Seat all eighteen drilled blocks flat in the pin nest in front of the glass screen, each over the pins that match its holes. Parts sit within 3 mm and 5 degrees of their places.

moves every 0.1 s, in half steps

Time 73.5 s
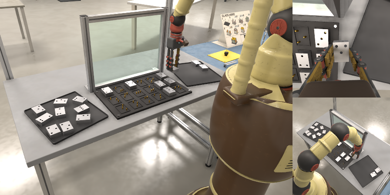C532 R542640557501600501578499562041e576485506

R397496436499506503500
R396496437499506503500
R395496440498506501500
R393496444498506501500
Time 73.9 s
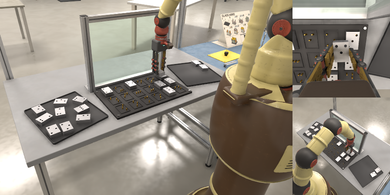C532 R523640546501600500580499559041e563486498

R394496450499506503500
R401496458499506503500
R416500467499504503500
R441504477
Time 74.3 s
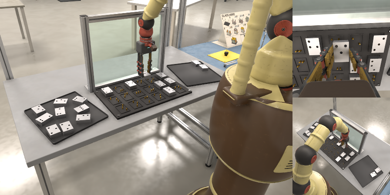C532 R501640537500600500583500556041e552489492

R467508488
R487504494
hold
hold
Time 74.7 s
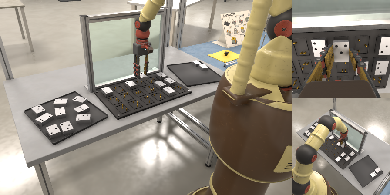C532 R498642535500600500583500556041e550492492

hold
hold
R500504500502502499500
R500512500
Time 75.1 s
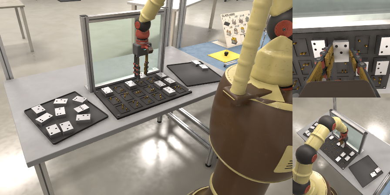C532 R498643536500600500583500556041e550492492

R502518499
R503518501
R504520500
R503518498
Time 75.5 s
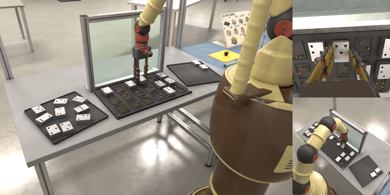C532 R498648536500600500583500555041e548496493

R503516498500500500500
R502512499
R503508498
hold
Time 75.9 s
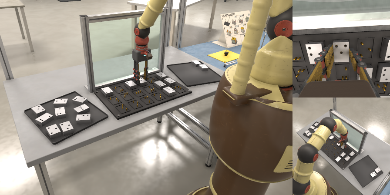C532 R498651536500600500583500555041e547498494

R503496498
hold
R502496499500500500514
R502496499500500500511
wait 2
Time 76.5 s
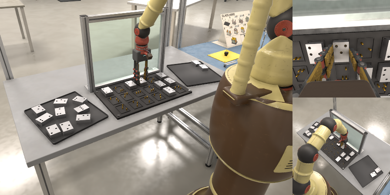C532 R498651536500600500583500555043e547498494

hold
hold
R503494498
R506474499
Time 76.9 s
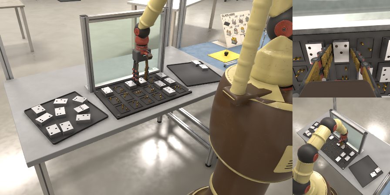C532 R498651536500600500583500555052e547498494

R512454500
R542448507500502500500
R578458513500504500500
R607476526500506500500
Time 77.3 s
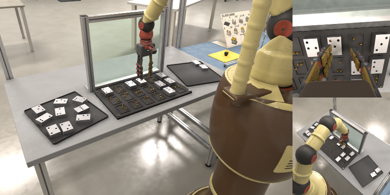C532 R503643537500600500584499555052e553490493

R616486539500506500500
R616496551499506498500
R610498561499506498500
R606498569499506498500
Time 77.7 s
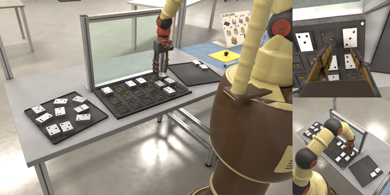C532 R528641547500600500586500551052e566486500

R602496574500508500500
R597496581502508499500
R593496586502506499500
R589496591502506499500
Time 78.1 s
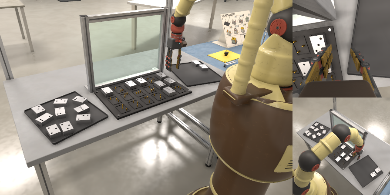C532 R548641564500600499589501546052e578487509

R587496595502506499500
R585498593501506497500
R584496594502506499500
R584496594502506499500
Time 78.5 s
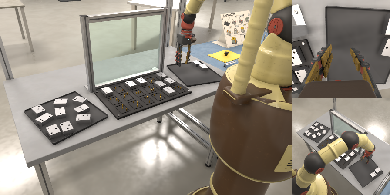C532 R565641583500600499590501543052e589492519

R585496596502506499500
R585498593502506499500
R585498589502508499500
R581502575
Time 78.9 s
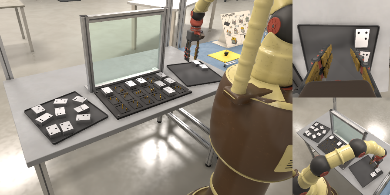C532 R582641603500600499592501538052e599500527

R571506562502504499500
R548516541
R528518523
R510512505
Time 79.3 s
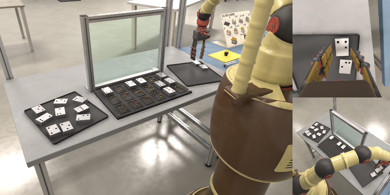C532 R593644612500600499593501537052e605508532

R503502501
hold
hold
hold
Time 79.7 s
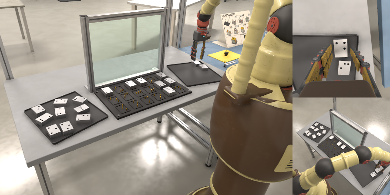C532 R593645613500600500593500537052e605509533

hold
R498496497
hold
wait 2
R501506497
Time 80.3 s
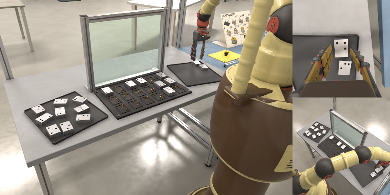C532 R593645613500600500593500537052e605508533

R501514497
R501522497
R502522499503500501479
R502520499
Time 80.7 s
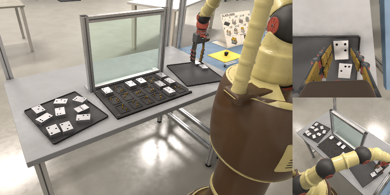C532 R593650613500600500593500537052e605511534

R501514497
R501506497500500500500
R501502497
R501500497
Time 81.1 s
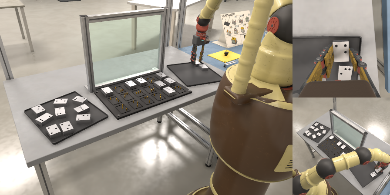C532 R593652613500600500593500537041e605513534

hold
hold
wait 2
R501498497
R501494497
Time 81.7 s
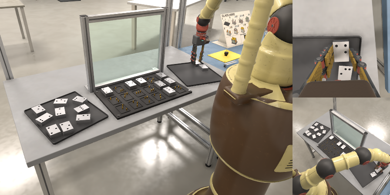C532 R593652613500600500593500537041e605513534

R501488497
R501474497
R501462497
R501458497
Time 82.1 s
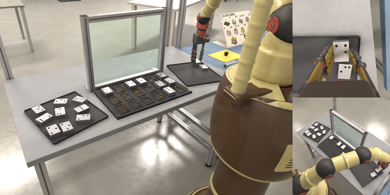C532 R593649613500600500593500537041e605510533

R501462497
R500474500
hold
hold
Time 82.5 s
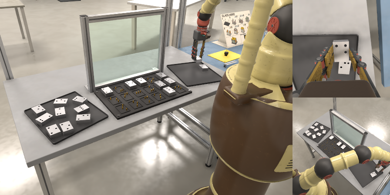C532 R593644613500600500593500537041e605507532

hold
R494480483500498500500
R485470464
R472468440500496500500
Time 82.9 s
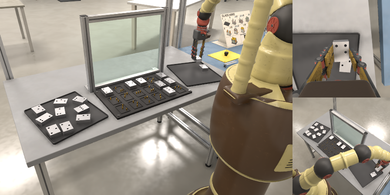C532 R592642610500600500593500538041e604503530

R463480413500494500500
R454490399500492500500
R450494392498492501500
R450496388497492499500
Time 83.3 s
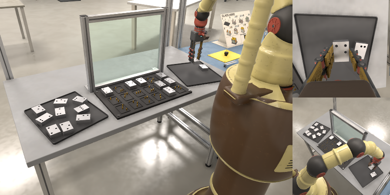C532 R583640591500600501591500542041e599492521

R450496388497492499500
R450496388498492501500
R450496388498494501500
R452496388498494501500
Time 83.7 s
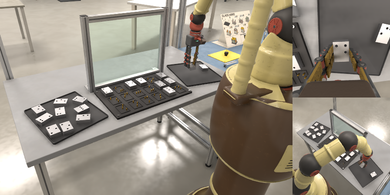C532 R574640571500600501589499546041e592484511

R452496388498492501500
R452496388498492501500
R451498389498492501500
R452498388498492501500
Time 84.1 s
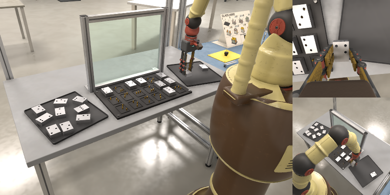C532 R562640546500600501586499551041e584478501

R452496391498492501500
R457498400498494501500
R463500417498496501500
R478508441
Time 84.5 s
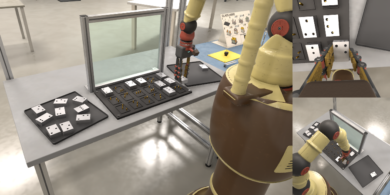C532 R553640525501600501584499555041e577475491

R485510464
R495508484
hold
hold
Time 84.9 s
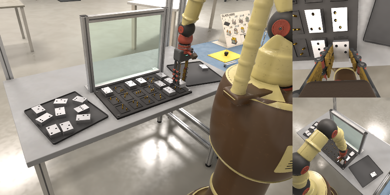C532 R551642521500600500583500555041e575476490

hold
hold
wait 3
R504496500
hold
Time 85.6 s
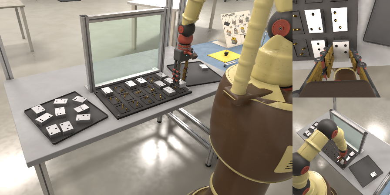C532 R551642521500600500583500555041e575476490

hold
hold
R501504497500498500500
R502512496
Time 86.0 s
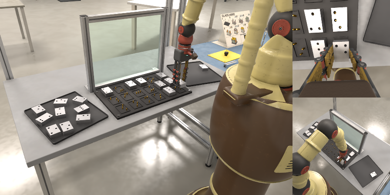C532 R551643521500600500583500556041e575476490

R503520498
R504520500
R503520498
R502518499
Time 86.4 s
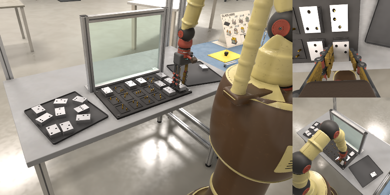C532 R552648521500600500583500556041e573480493

R502516499
R502514499
hold
hold
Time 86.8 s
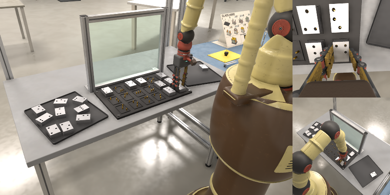C532 R551651521500600500583500556041e572482494

R503502498501500502514
R503502498501500502511
hold
hold
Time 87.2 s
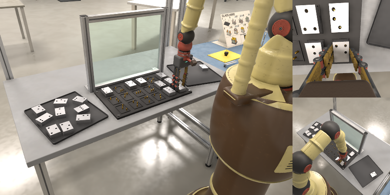C532 R551651521500600500583500556049e572483494

hold
hold
R502492499
R503472501
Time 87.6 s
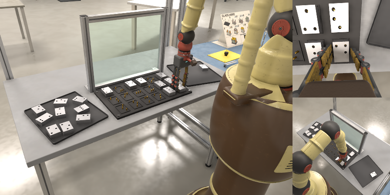C532 R551651521500600501583500556052e572483494

R507452507
R526448535500504500500
R548458567500510500500
R567476593497514499500
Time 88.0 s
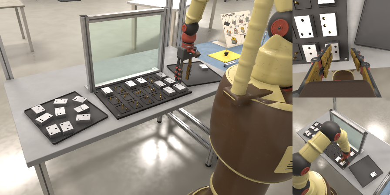C532 R558642530499600501585500552052e579476494

R574490605499516498500
R577498610500516500500
R576498608502516499500
R575496606502514499500
